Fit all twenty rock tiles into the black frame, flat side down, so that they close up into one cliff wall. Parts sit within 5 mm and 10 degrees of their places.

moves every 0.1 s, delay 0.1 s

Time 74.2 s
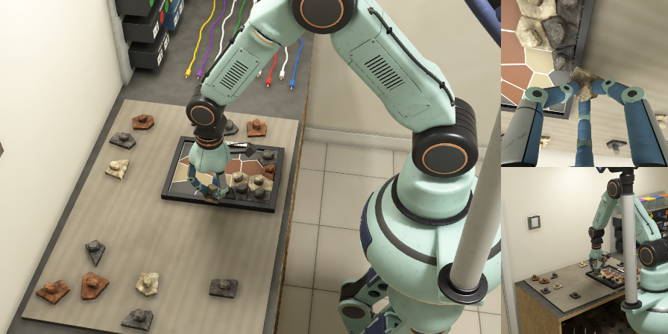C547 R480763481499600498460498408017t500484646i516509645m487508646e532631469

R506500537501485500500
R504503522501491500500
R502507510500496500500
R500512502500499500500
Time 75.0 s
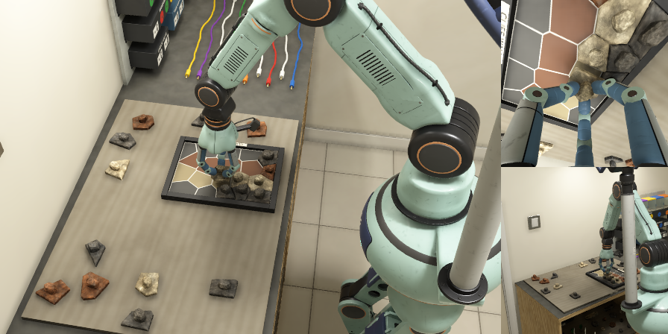C547 R483769498500600498483498401017t500484646i516509645m487508646e530635479

hold
hold
R500500500
R500502501501499502500
R501504501502499503500
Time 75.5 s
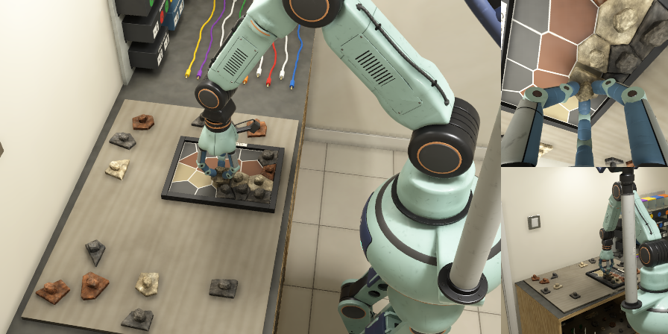C547 R483770498499600498483498401017t500484646i516509645m487508646e530636479

R501505501
R500505500
R500505500500500501500
R500505500
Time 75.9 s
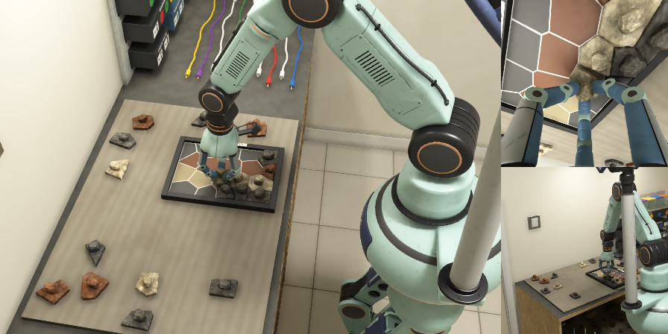C547 R483772498497600500484500401017t500484646i516509645m487508646e529636479

R502504499
R502503498
R502502498
R501502499
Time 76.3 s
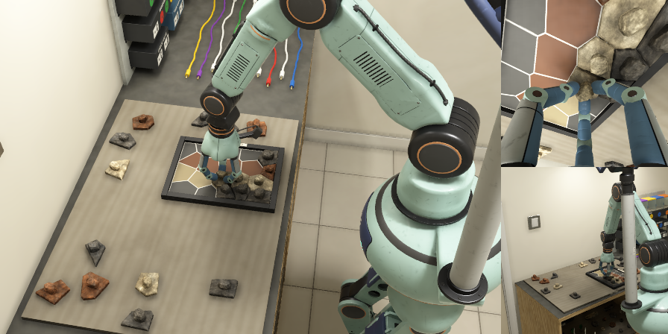C547 R484774498496600500484500401017t500484646i516509645m487508646e529637480

Ri485494493m515490491
hold
hold
R500501500t500506497i492496497m508495496
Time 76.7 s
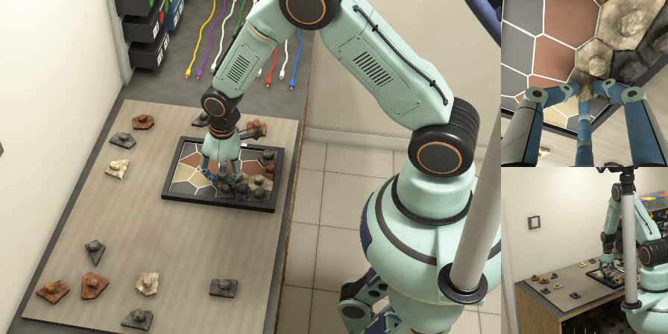C547 R484774498496600500484500401017t500484646i516510645m487507646e528637480

Rt500499500i500499500m501500500
Rt500498500i502501500m498501500
Rt500496500i504502500m497502500
R500498500t500491500i509505500m490506500
R500492500t500489501i510506501m489507500
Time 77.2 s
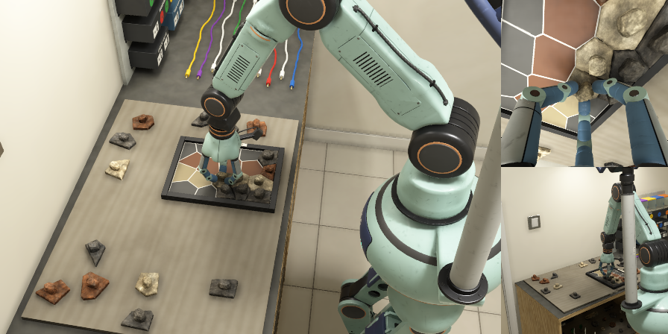C547 R484774498496600500484500401023t500481646i518511645m484509646e528637480

R499482501i506503501m492505500
R497476503t500497500i501501501m497502500
R491481509500504501500
R482490517501508502500
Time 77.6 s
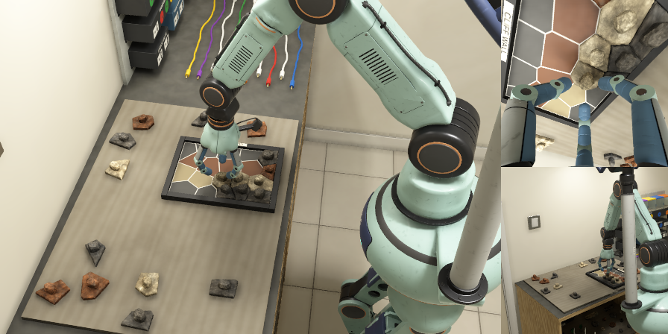C547 R483767499495600500484500401041t500472646i525515647m475514646e532634478

R470497528502513503500
R461500537502517504500
R456500542502519505500
R456500542501519506500
